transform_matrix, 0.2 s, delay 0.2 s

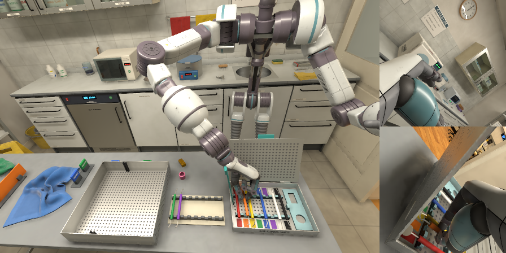R 708 -60 48, 37 4 -93, -6 100 2, 0, tips 21 47 153, 24 70 155, 9 55 79. L 760 229 410, 23 -97 1, -97 -23 -12, 119, tips 21 14 152, 30 -130 154, 6 -130 154. Base. Camera 1140 -125 703, -77 -22 -60, -22 97 -8
right matrix: -0.925 -0.058 0.375 0.708 -0.045 0.998 0.044 -0.060 -0.377 0.024 -0.926 0.048; gripper: 0.000; thumb: 0.021 0.047 0.153; index: 0.024 0.070 0.155; middle: 0.009 0.055 0.079
left matrix: -0.118 -0.966 0.229 0.760 -0.017 -0.228 -0.973 0.229 0.993 -0.119 0.010 0.410; gripper: 0.119; thumb: 0.021 0.014 0.152; index: 0.030 -0.130 0.154; middle: 0.006 -0.130 0.154
base: 0.000 0.000 0.000

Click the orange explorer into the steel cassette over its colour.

right matrix: -0.926 -0.032 0.376 0.709 -0.021 0.999 0.034 -0.062 -0.377 0.024 -0.926 0.040; thumb: 0.023 0.052 0.151; index: 0.025 0.064 0.153
left thumb: 0.021 0.013 0.152
